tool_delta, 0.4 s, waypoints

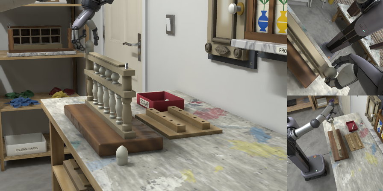R -179 125 1464, 28 95 13, -87 31 -39, 36, tips 13 15 104, 20 63 105, 5 64 105, -8 34 55. Base. Camera 364, 0 20 98, 100 0 0

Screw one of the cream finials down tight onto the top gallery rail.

R500500500500499498494t500504500i500496500m500496500r500500500 B501500500
